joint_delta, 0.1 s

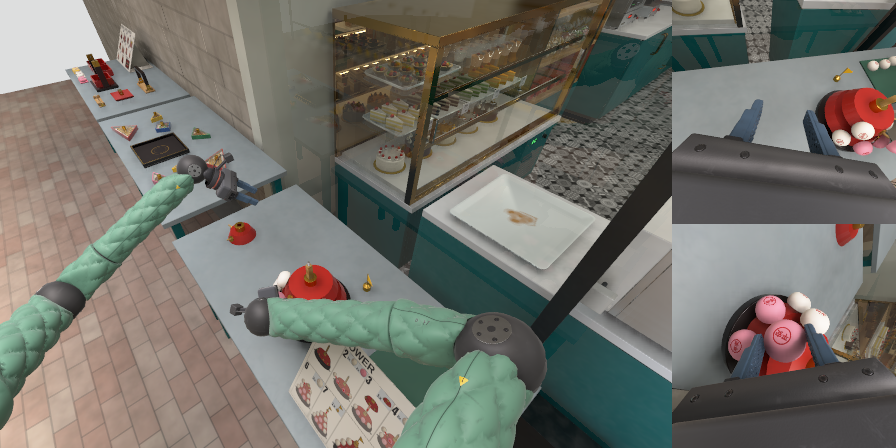R joints 96 14 -117 114 -144 55 -8, 686 195 156, 55 39 -74, 51 54 66, 55. L joints 40 49 -19 89 -98 70 -31, 916 460 288, 54 -54 -64, -71 -71 0, 56. Torso joints 731. Base. Camera 313 -254 998, 61 39 -69, 53 -85 -1

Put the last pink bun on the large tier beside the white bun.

R497499499498497500500490 B500500500
